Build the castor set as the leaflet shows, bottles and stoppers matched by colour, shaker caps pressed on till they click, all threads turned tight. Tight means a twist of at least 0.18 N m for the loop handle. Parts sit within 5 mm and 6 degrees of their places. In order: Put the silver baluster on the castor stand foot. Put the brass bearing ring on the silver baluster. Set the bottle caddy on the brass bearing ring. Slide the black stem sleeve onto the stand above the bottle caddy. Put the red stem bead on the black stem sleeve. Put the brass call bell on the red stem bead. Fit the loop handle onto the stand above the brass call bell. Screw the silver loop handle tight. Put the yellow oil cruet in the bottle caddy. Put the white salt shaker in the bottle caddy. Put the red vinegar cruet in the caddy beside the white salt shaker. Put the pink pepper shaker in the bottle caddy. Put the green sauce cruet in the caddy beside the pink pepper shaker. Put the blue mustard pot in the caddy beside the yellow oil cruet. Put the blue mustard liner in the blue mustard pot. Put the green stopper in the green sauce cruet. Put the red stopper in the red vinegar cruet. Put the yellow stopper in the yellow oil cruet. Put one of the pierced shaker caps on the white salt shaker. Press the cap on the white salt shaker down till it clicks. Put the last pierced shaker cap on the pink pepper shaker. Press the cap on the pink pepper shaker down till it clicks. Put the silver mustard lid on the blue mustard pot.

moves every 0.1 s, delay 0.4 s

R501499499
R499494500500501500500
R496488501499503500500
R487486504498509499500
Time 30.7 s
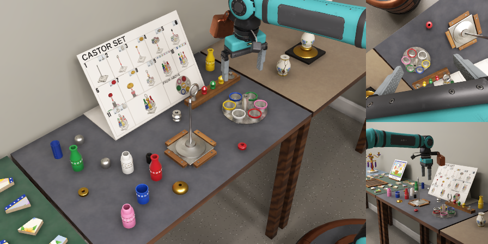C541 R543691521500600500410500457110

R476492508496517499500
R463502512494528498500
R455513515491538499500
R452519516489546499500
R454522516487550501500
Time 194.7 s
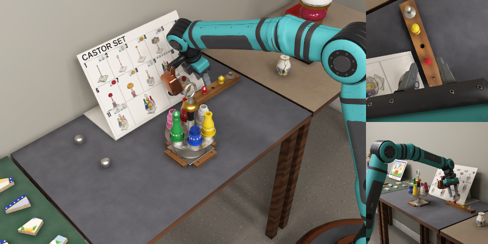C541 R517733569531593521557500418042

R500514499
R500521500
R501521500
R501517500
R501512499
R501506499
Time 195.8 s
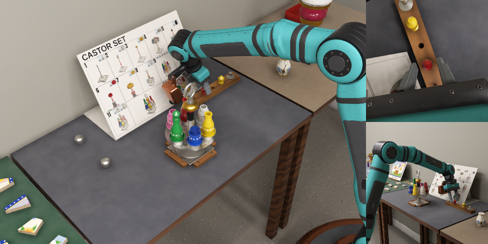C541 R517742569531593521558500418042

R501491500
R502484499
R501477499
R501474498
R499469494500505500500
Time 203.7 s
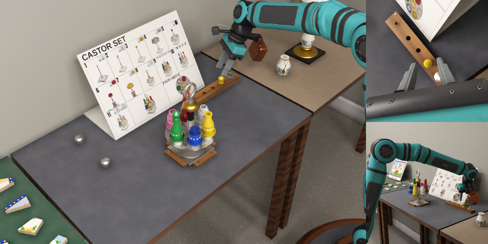C541 R533733584463593490473500596042

R501521499
R500520499
R500515499
R500509499
hold
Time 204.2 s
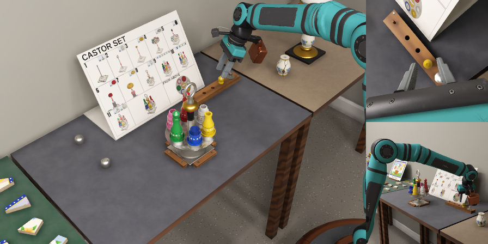C541 R533737584463593490474500597042

R501501499500500499460
R501499499500500499460
R501499499500500500465
hold
R501494500
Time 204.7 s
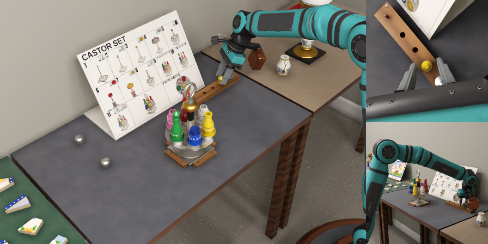C541 R532742584463593490474500597042

R501487500
R500479499
R500474499
R499470492
R498465480
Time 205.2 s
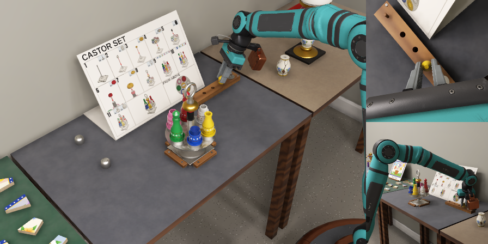C541 R533742584464593490474500597020

R495462463
R492460446
R490463434
R489466429
R489469426
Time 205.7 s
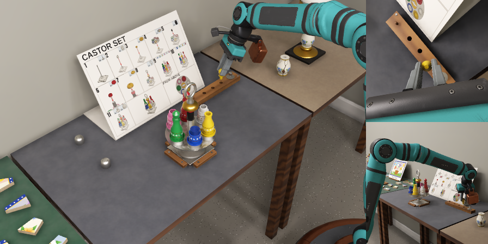C541 R532730581464593490474500597020

R489472426
R489473425
R489474425
R489475425
R489476425
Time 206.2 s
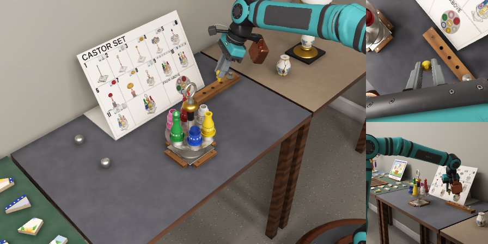C541 R527716552464593491474499597020

R490478429
R491480436
R493484450
R495487466
R498491481
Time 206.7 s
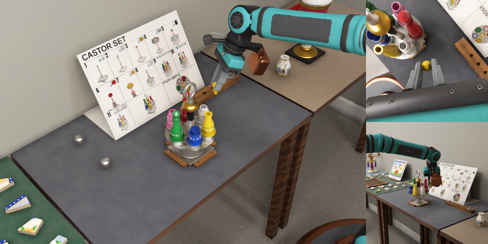C541 R522705520464593491474499597020

R499495491
hold
hold
hold
hold
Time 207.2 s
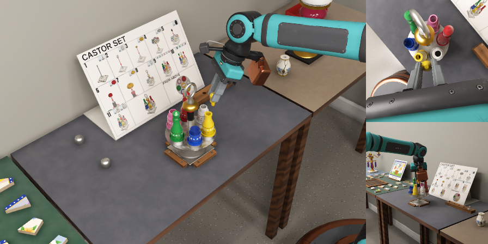C541 R519699503464593490474500597020

R497498493
R493499486
R491501483
R492504485
R495506491
R498506495
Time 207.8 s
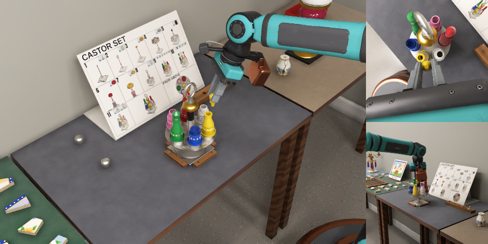C541 R518700502464593490474500597020

R500506498
R501506500
R501508500
R501509500
R501510499
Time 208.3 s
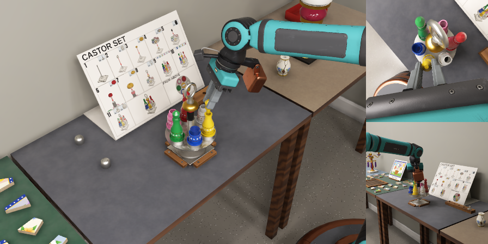C541 R515702497464593490474500597020

R501511499
R500512499500500499500
R499512499
R499511499
hold
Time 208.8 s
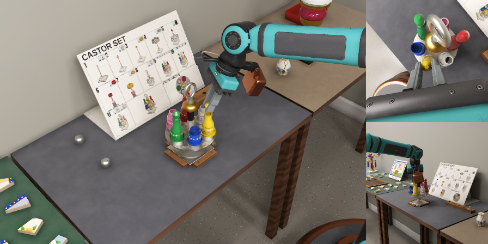C541 R515705497463592490474500597020

hold
R501502499
R501499500500500499510
R502498500
hold
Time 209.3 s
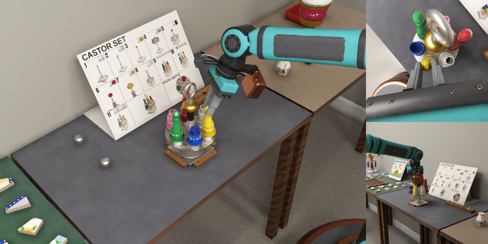C541 R515707497463592490474500597020

R502498499
hold
hold
R501496500
R501487500
R501476499
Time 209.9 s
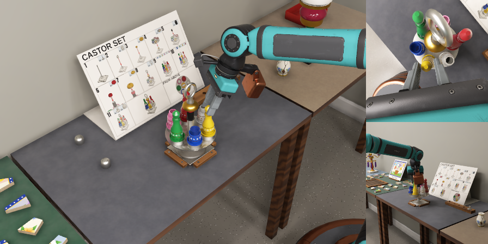C541 R515706497464593490474500597030

R502464496500499500500
R503457493500497500500
R502452489500490500500
R499449486500482500500
R488453486500475500500
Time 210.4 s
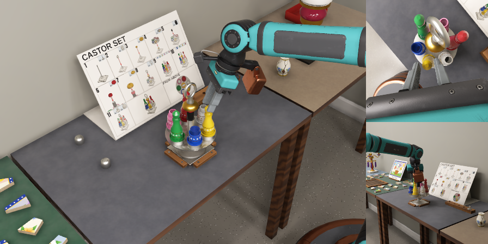C541 R516700497464593490474500596030

R476462488500471500521
R459479493500465500500
R447495498499458501500
R438511504499451500500
R436521508499446500500
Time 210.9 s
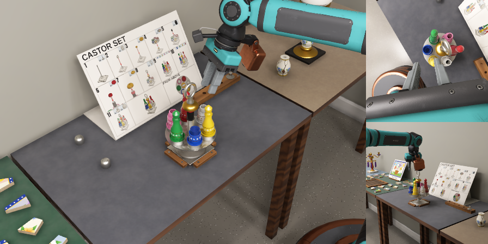C541 R513680492468593482450500587040

R438528509499443500500
R441530509499441501500
R445532510499441501500
R448532510499442501500
R450534511500442500500
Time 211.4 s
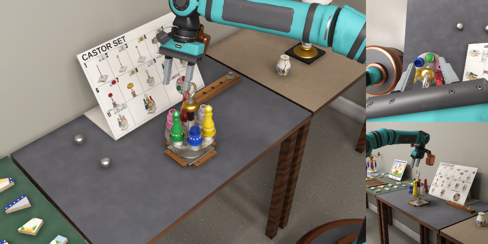C541 R488684494489593465405501532051

R450534511500442500500
R450535511500442500500
R450535512499442500500
R450537512499442500500
R449538513500442500500
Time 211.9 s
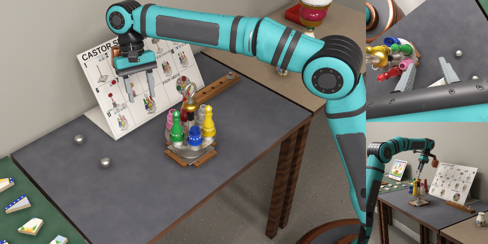C541 R464698499520593469415501447051

R447542513500442500500
R445543514500442500500
R443545515500446500500
R443545515500451500500
R449541514500461501500
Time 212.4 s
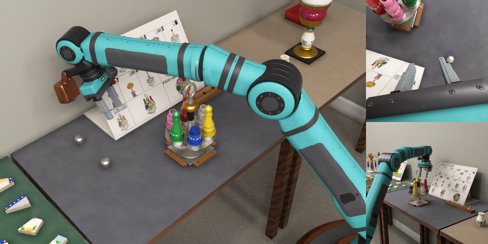C541 R439717505538593498495500400051

R456535511500470501500
R468525508500483501500
R477517505
R488509503
hold
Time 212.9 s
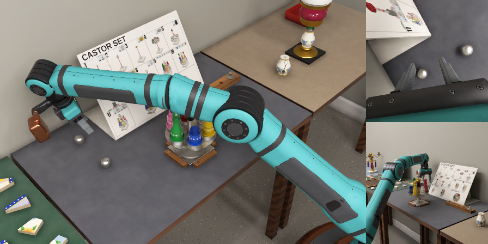C541 R416735511532593520555500416051

hold
hold
hold
R501506500500499500500
R501513500
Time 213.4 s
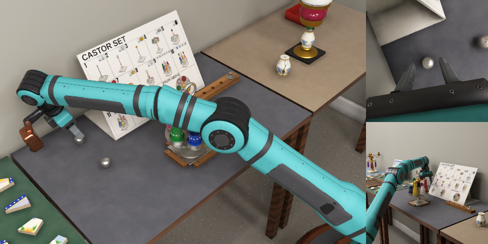C541 R412739512531593521557500418051

R501520500
R501521500
R501518500
R501512499
R501506499
R501501499501500500460
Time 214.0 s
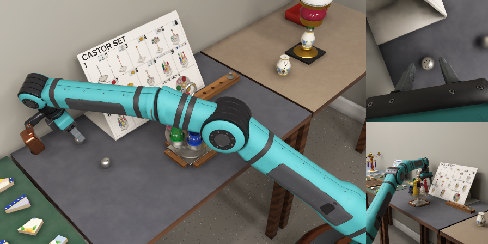C541 R412745513531593522558500419051

R501499500501500500460
R501498500500500500460
hold
R502497500
R502488499
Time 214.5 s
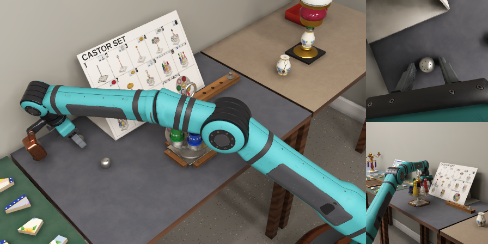C541 R412749513531593522558500419032

R502477499
R504464499
R510456500500503500500
R523451500500510500500
R536448501500519500500
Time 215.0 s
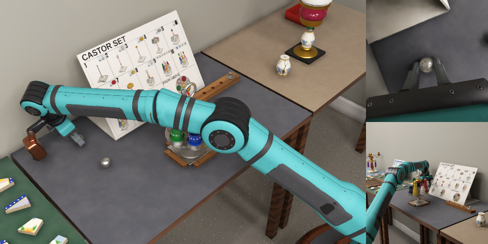C541 R412747513531593522558500419030

R549447500500529500500
R557447500500537500500
R562448500500544500500
R565450501500549500500
R567453501500552500500
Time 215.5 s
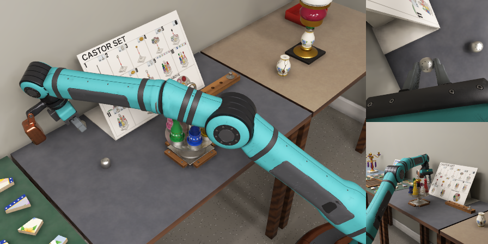C541 R420729513533593517546500411030

R568455501500555500500
R569458500500556500500
R569461500500557500500
R571464500500557500500
R573467500500557500500
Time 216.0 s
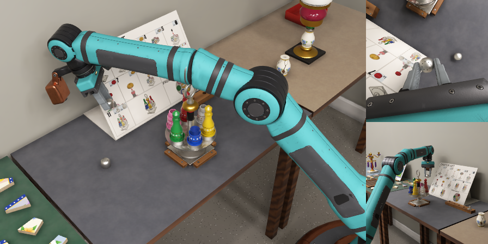C541 R449706513536593489471500404030

R575472501500556500500
R576478501500554500500
R576488501500550500500
R573499501501545500500
R564514501501539500500
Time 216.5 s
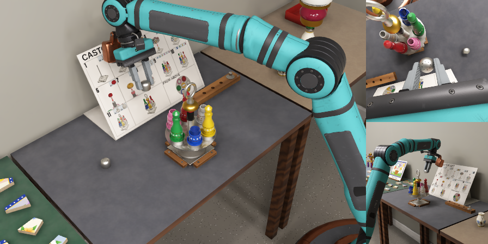C541 R476693513518593467413500452030

R552528501501532499500
R537539500500526499500
R524543500500520499500
R513537500501512500500
R506528500501506500500
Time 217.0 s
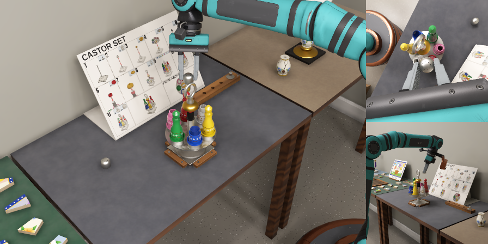C541 R507692513492593463402499520030

R503515500
hold
hold
hold
R498500493
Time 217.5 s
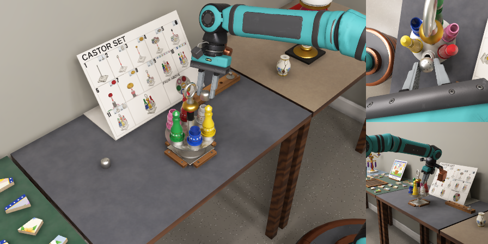C541 R515708513485593466409500542030

R496502488
R496504488
R498505493
R500505498
R500506500
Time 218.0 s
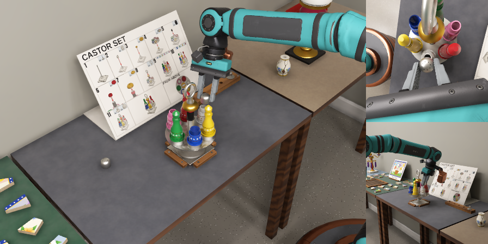C541 R514709512485593466409500542030

R501506500
R501507500
R501508499
R501507499
R501505499
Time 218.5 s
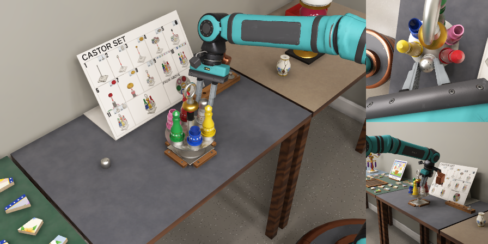C541 R513712510485593466409500542030

hold
hold
R501499500500500500510
R501497500500500500509
R501489500
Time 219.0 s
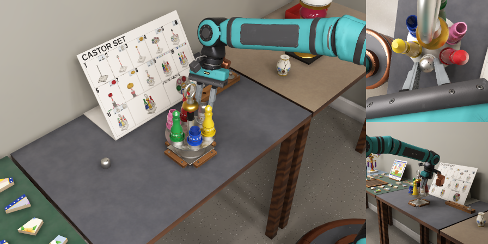C541 R513715510485593466409500542030

R501480499
R500478496
R498482493
R498489494
hold
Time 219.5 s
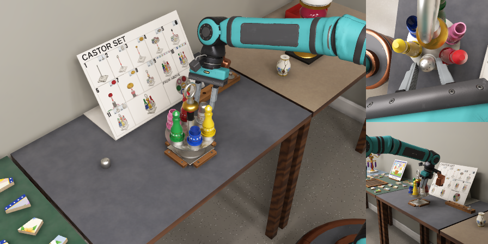C541 R513713510485593466409500542039

hold
R501499500500500500471
hold
hold
hold
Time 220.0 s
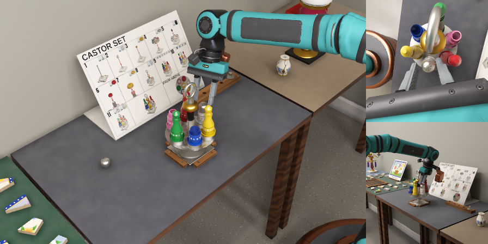C541 R512708509485593466409500542039

R501499499
R501502499
R501506499
R501509499
R501509498
R500512498
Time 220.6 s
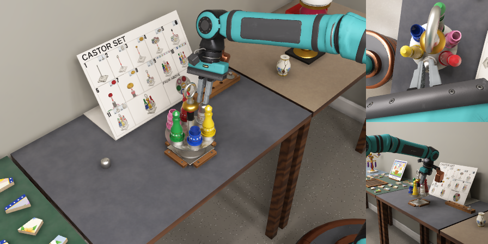C541 R512708509485593466409500542010

R500514498
R500514498
hold
hold
R501505499
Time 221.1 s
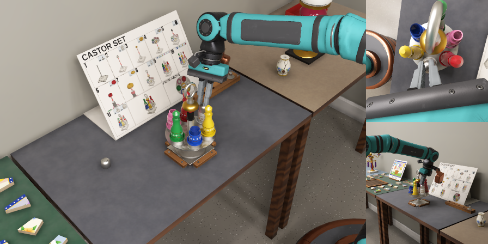C541 R512710508484593466409500542010

R501496500500499500500
R504488503500498500500
R507480507500496500500
R511470514500493500500
R510465519500489500500
R499466517500486500500
R485471510500484500500
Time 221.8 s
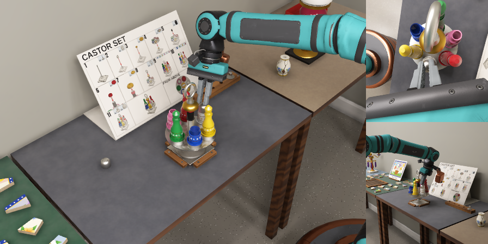C541 R513707510485593466408500540010

R466482499500480500500
R450492490500475500540
R439502481500469500540
R433510476500466500529
R433516472500464501500
